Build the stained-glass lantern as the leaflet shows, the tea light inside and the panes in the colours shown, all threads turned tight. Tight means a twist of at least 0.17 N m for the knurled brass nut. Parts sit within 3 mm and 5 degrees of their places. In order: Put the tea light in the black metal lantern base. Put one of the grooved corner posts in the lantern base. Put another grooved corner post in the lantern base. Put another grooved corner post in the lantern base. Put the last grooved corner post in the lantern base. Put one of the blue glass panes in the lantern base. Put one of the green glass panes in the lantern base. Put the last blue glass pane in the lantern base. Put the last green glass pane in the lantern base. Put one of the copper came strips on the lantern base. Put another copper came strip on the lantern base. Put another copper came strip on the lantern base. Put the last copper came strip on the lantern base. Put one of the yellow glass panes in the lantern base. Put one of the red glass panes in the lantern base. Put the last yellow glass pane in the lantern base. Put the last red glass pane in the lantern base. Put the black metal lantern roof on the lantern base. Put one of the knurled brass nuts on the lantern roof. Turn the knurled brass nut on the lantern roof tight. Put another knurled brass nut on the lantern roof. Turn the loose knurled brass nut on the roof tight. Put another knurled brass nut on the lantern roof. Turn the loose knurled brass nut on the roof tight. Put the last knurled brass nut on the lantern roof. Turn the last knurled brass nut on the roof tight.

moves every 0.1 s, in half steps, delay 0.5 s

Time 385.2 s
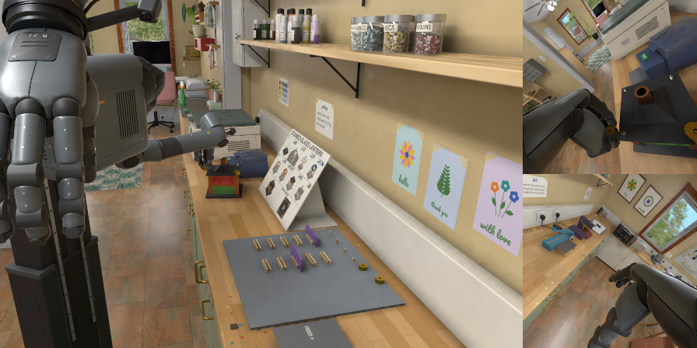C519 R459528333500600500518500402096t517487622i529606623m506607625r482607621e367499369 L444627656500600500552500415015t517470623i525441624m506437625r486458556e393587571

L510514505500500502500
L504512502
L500510500
L500510500
L500510500
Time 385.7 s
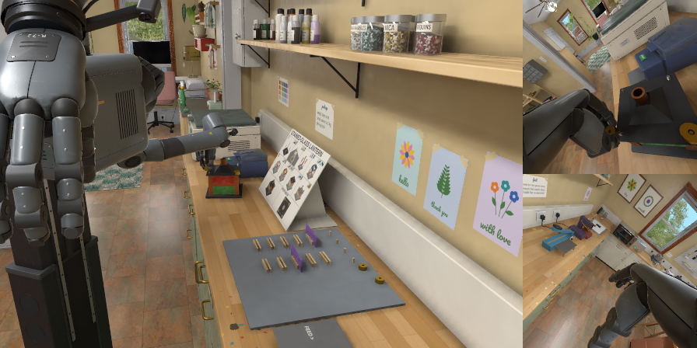C519 R459528333500600500518500402096t517487622i529606623m506607625r482607621e367499369 L447628657498600500552501415015t517470623i525441624m506437625r486458556e396587573

hold
L500502500
hold
hold
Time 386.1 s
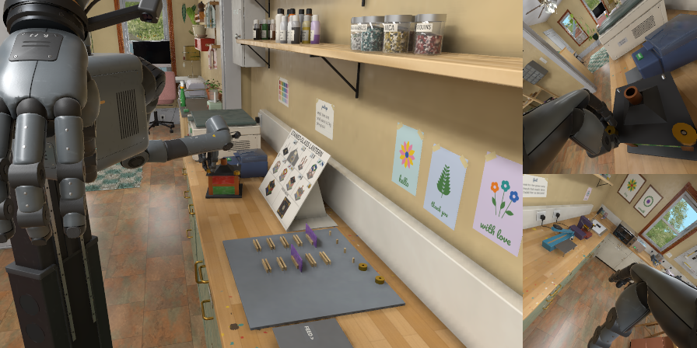C519 R459528333500600500518500402096t517487622i529606623m506607625r482607621e367499369 L448630657498600500552501415015t517470623i525441624m506437625r486458556e396587573

L500502500498510500500
L500502500498522500500
L502502498500542500500
L502504498500560500500e438474492
L500502498500560500500
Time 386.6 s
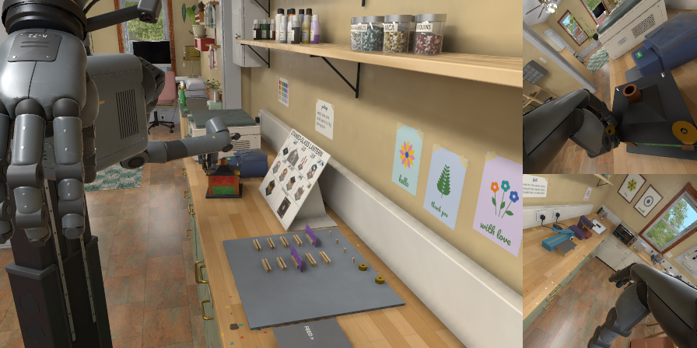C519 R459528333500600500518500402096t517487622i529606623m506607625r482607621e367499369 L448631657498600500552501415015t516470623i525442624m506437625r486458556e396587573

L500502498500552500500
L500504498500548500500
L500502498500548498500
L500504498498556498500e453456507
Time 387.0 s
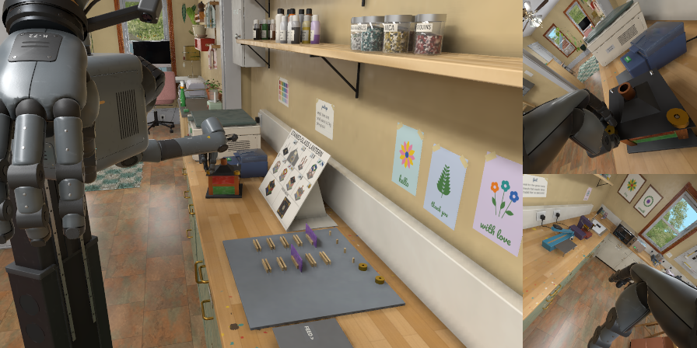C519 R459528333500600500518500402096t517487622i529606623m506607625r482607621e367499369 L448631657497600500526501403014t517470623i525442624m506437625r486458556e388584572

L500504498498562500500t501484495i500506498m500509496e459456509
L500502498500550500500t500495499i500502500m500503499e478478499
L500502500500532498500t500501500i500499500m500499500e493500492
L498500502498516498500t500501500i500499500m500499500
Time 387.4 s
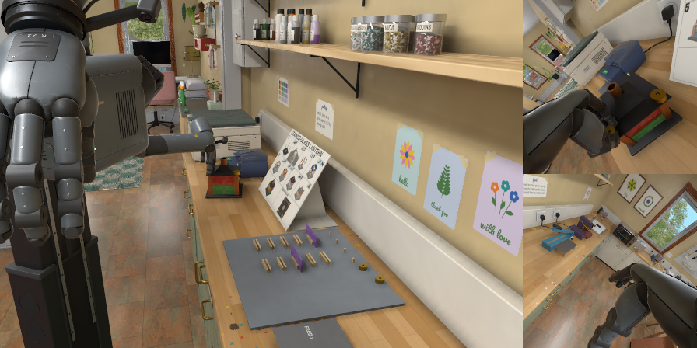C519 R459528333500600500518500402096t517487622i529606623m506607625r482607621e367499369 L448631656498600502488501401014t517470623i525442624m506437625r486458556e379578571

L494498502496504496500t500502500i500498500m500498500
Lt500502500i500498500m500498500
L496498502500494498500t500503500i500497500m500497500
L498498500500488500500
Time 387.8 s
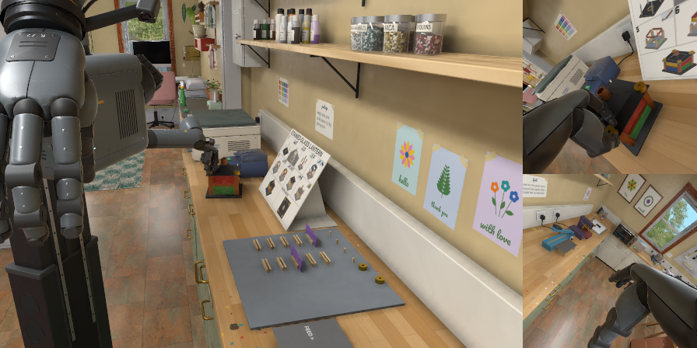C519 R458528333500600500518500402096t517487622i529606623m506607625r482607621e367498369 L448631656499600502454501411016t517471623i525441624m506436625r486458556e373573572

L500500500500476500500t499500500i500498499
L500500500500450500500t500499500e531534488
L502502500500426500500
L502500502500416502500i500501500
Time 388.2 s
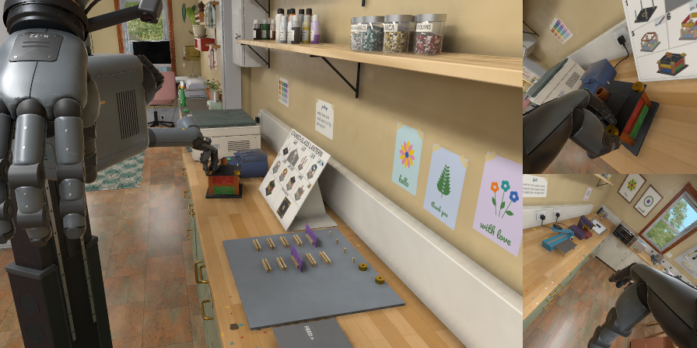C519 R459528333500600500518500402096t517487622i529606623m506607625r482607621e367499369 L447631656500600501454501411021t517473623i525438624m506434625r486458556e372573571

L502500502500416502500
L500498502500416502500
L500500502500416502500r500500501
L500500502500414502500
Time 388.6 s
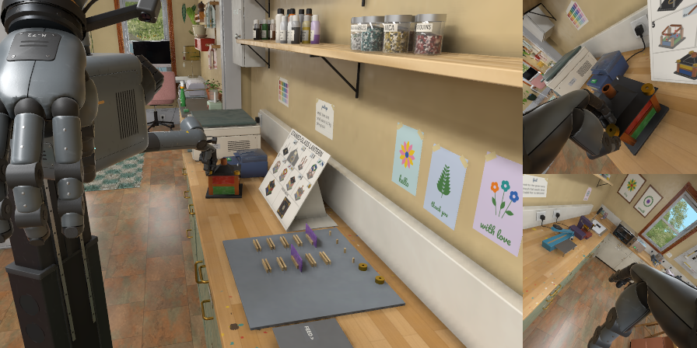C519 R459528333500600500518500402096t517487622i529606623m506607625r482607621e367498369 L447631656501600500487500401024t517474623i525435624m506432625r486458556e379580568

L500500502500416502500
L502498500502438502500
L502498500500464502500
L498498500500484502500
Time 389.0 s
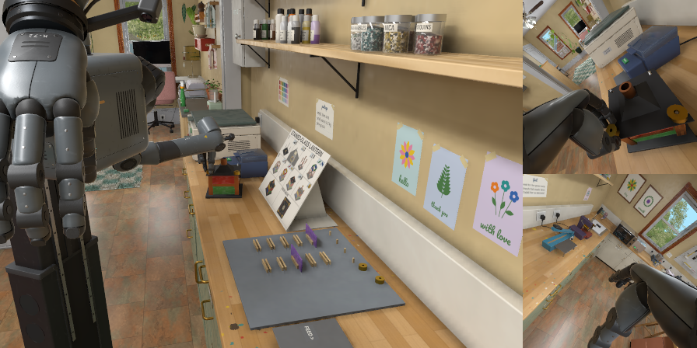C519 R459528333500600500518500402096t517487622i529606623m506607625r482607621e367498369 L447631656500600500553500415023t517473623i525436624m506432625r486458557e396589569

L498500500500494500500
hold
hold
Li500497501r500501504
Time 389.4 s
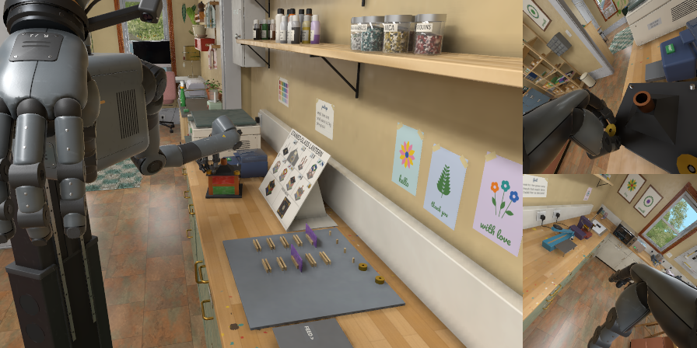C519 R459528333500600500518500402096t517487622i529606623m506607625r482607621e367498369 L448631657500600500581500441023t517474623i525436624m506432625r487458557e411592572

Lt500501500r500501505
L502500500i500497500r500501505
Li500498500r500501504
Lr500501504
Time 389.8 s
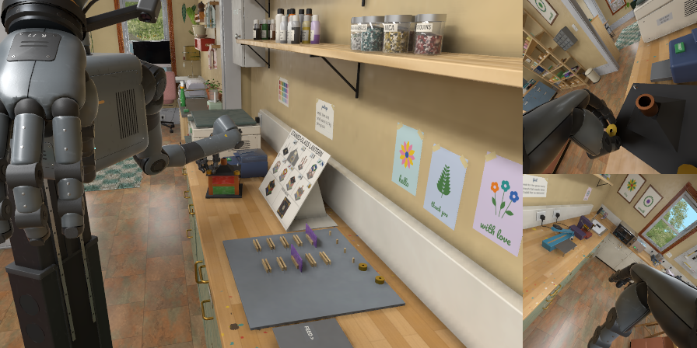C519 R459528333500600500518500402096t517487622i529606623m506607625r482607621e367498369 L447631656500600500583500444023t517474623i525436624m506432625r487458557e412592572

hold
Lr500500502
hold
L490498499r500500501
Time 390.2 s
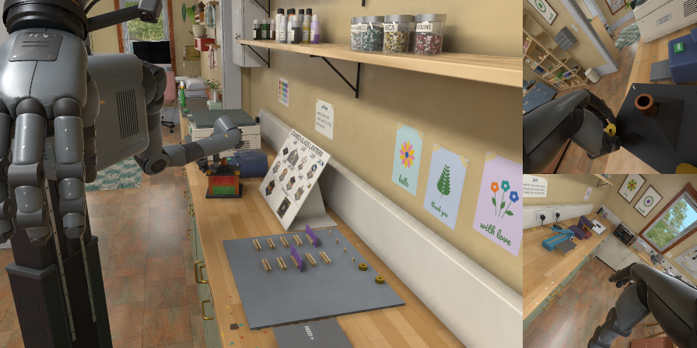C519 R459528333500600500518500402096t517487622i529606623m506607625r482607621e367498369 L448631656500600500583500444026t517474623i525433624m506432625r487459564e412592572

L472498494
L462498496
L462500500t499498500
L471498510t500495500
L477500519t500493500
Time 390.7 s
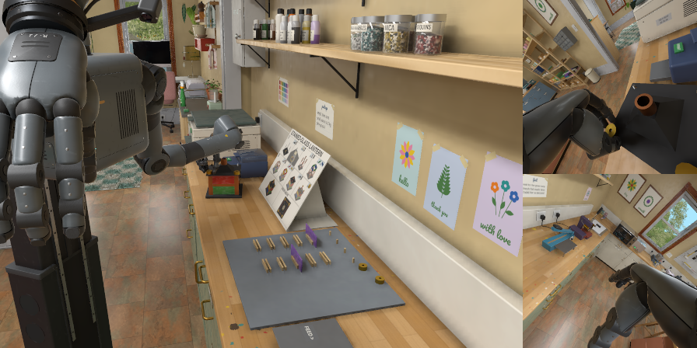C519 R459528333500600500518500402096t517487622i529606623m506607625r482607621e367498369 L447631656500600500582500443026t517474623i525432624m506432625r487460566e412592572

L484500527t502491499
L494502532t504490499
L508500531t505492499
L521502523t505496500
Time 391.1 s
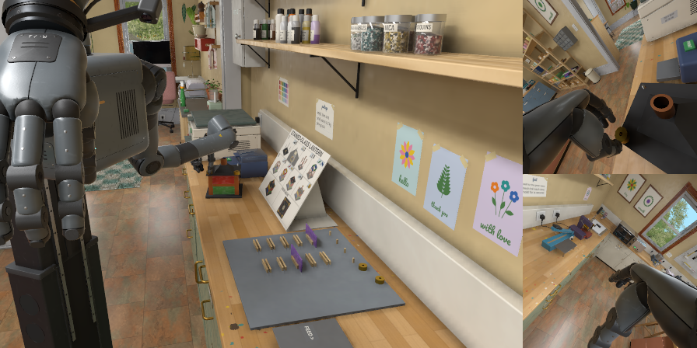C519 R459528333500600500518500402096t517487622i529606623m506607625r482607621e367498369 L440630656500600500582500443032t514481624i525432624m506432625r487460567e407592570

L525500512t501501500
R500500498 L528500500t500504500
L527498490t499505501
R496500498 L521500481t498508501
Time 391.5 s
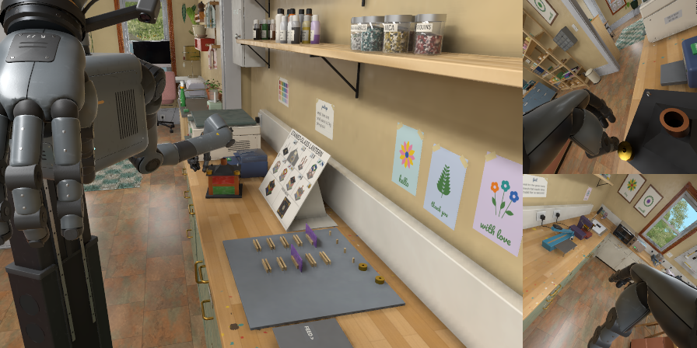C519 R459528333500600500518500402096t517487622i529606623m506607625r482607621e367498369 L439631661500600500582500443023t516471623i525432624m506432625r487460567e408591573

L512500475t497509502
L502502468t495510501
L492502467t494510501
R500502496 L480502473t492508501
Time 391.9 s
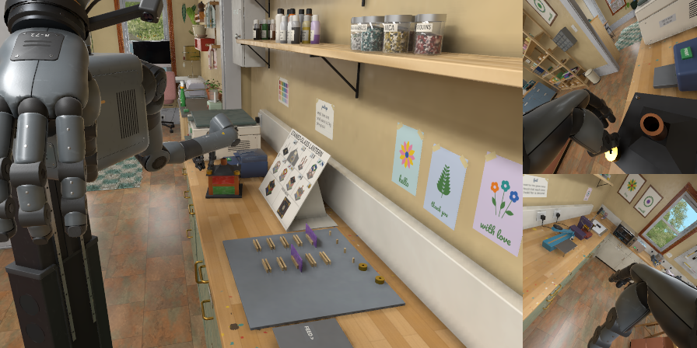C519 R459528333500600500518500402096t517487622i529606623m506607625r482607621e367498369 L444631663500600500583500444019t520468622i525432624m506432625r487460567e412590575

L469500486
L468500498t499498500e474498494
L475502510t502495499
L481502519t503495499
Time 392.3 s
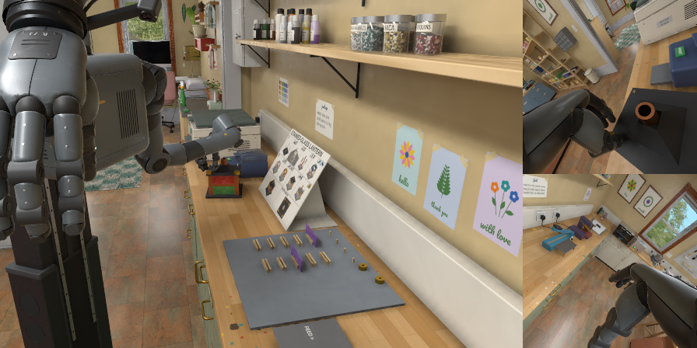C519 R459528333500600500518500402096t517487622i529606623m506607625r482607621e367498369 L446631658500600500583500444029t519477624i525432624m506432625r487460567e412592572

L489500523t504493499
L498500528t505493500
L510500529t506493500
L520500527t507495500
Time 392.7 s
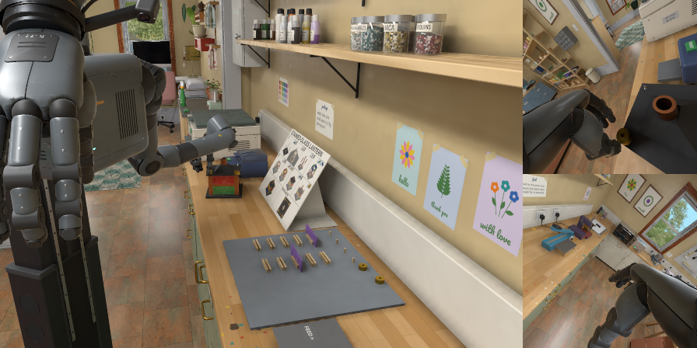C519 R458528333500600500518500402096t517487622i529606623m506607625r482607621e367498369 L440631656500600500582500443032t513480624i525432624m506432625r487460567e407592570

L529500518t507499500
L532502502t501502500
L529498490t498503500
L519498481t497504501
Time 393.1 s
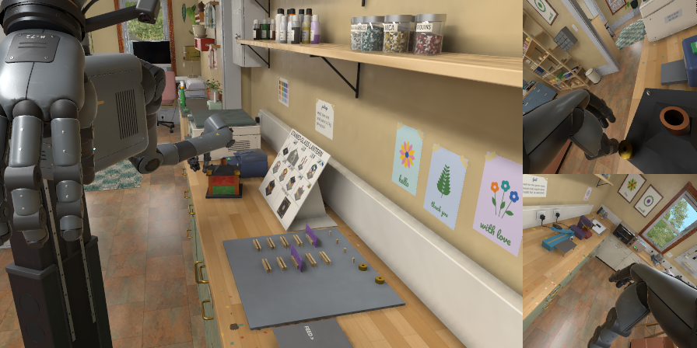C519 R458528333500600500518500402096t517487622i529606623m506607625r482607621e367498369 L439631662500600500582500443023t516472623i525432624m506432625r487460567e408591573

L510500475t496506501
L500502470t495507501
L490502471t494507501
L478502475t494505500
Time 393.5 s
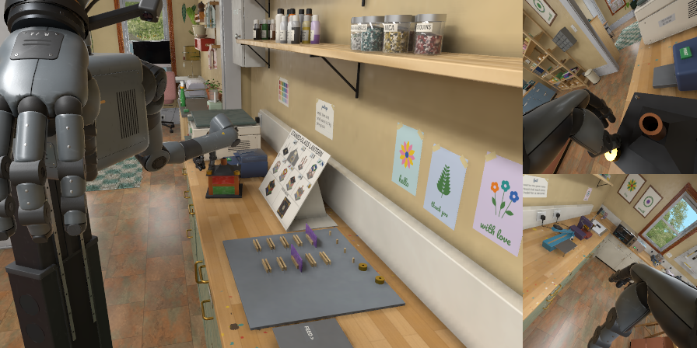C519 R459528333500600500518500402096t517487622i529606623m506607625r482607621e367498369 L445631662500600500583500444021t520470623i525432624m506432625r487460567e412590575

L471502484t495501500
L468502498t497498500
L473500510t499497500
L479502519t501496500
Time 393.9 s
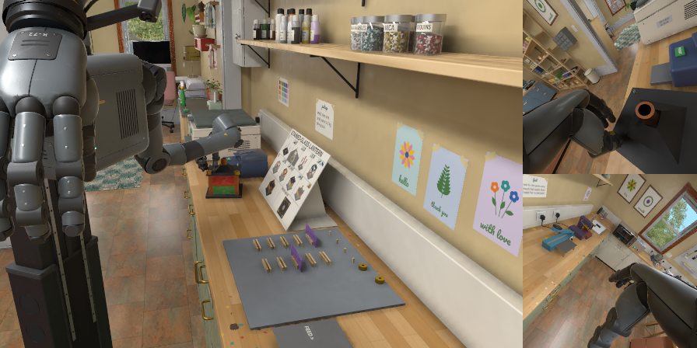C519 R459528333500600500518500402096t517487622i529606623m506607625r482607621e367498369 L446630658500600500582500443028t519477624i525432624m506432625r487460567e412592572

L489500523t502496499e493490518
L498500526t504495499
L510500527t505495499
L521500523t506497500
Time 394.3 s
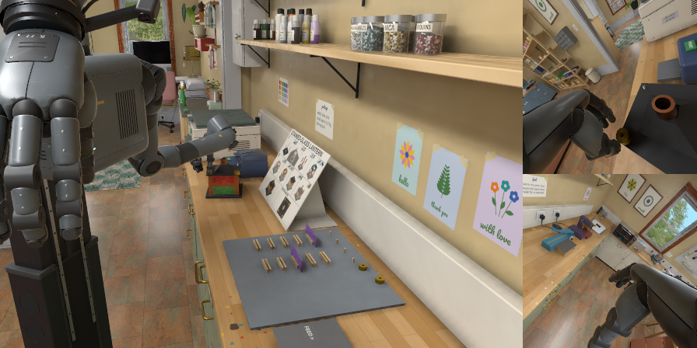C519 R458528333500600500518500402096t517487622i529606623m506607625r482607621e367498369 L440631656500600500582500443030t513479624i525432624m506432625r487460567e408592570

L529500516t506499501
L532502502t504501501
L529500490t502503501
L523500481t500507501
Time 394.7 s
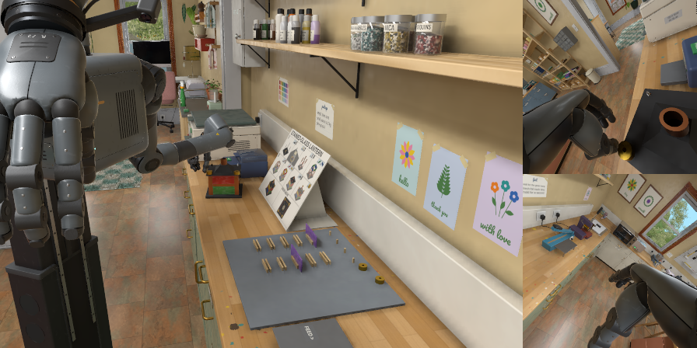C519 R458528333500600500518500402096t517487622i529606623m506607625r482607621e367499369 L438631661499600500583500444024t513473623i525432624m506432625r487460567e408591573

L514500475t498509501
L502500470t496509501
L492502469t495509501
L480504475t494507501
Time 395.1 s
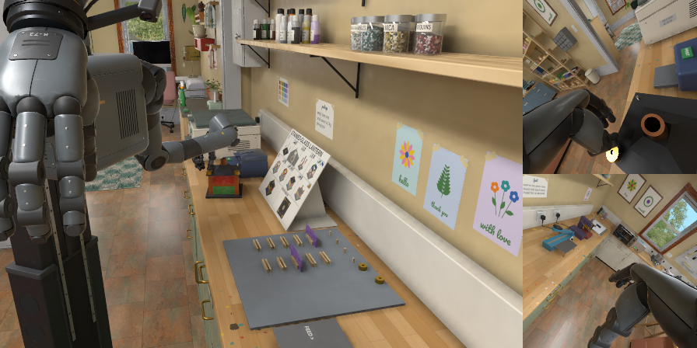C519 R459528334500600500518500402096t517487622i529606623m506607625r482607621e367498369 L445631662500600500583500444019t521468623i525432624m506432625r487460567e412590575

L471504486t494503501
L470502498
L475500510t498497500
L481500519t500496500
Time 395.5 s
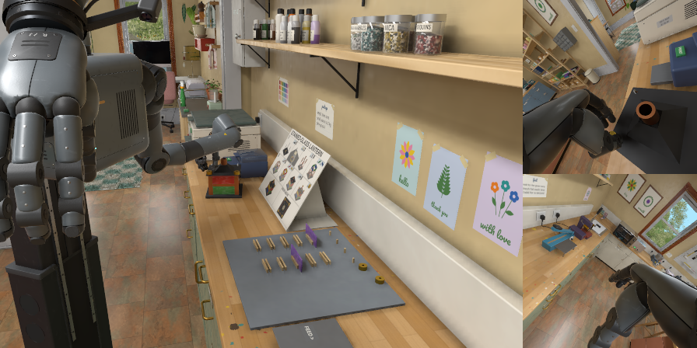C519 R459528333500600500518500402096t517487622i529606623m506607625r482607621e367498369 L446630657500600500582500443029t519478624i525432624m506432625r487460567e411592572

L489500523t502494499
L496500528t504493499
L508500529t506492499
L520500525t508494499
